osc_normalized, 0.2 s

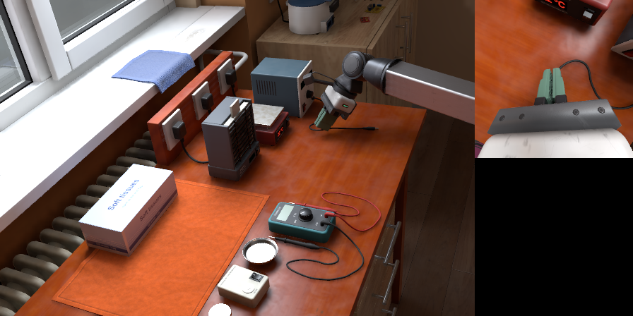R 1068 542 36, 11 55 -83, 98 -20 0, 3. Camera -109 1098 835, 80 -21 -56, -33 -94 -13

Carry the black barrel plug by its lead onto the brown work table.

[0.000, 0.000, 0.000, 0.000, 0.000, 0.000, 1.00]
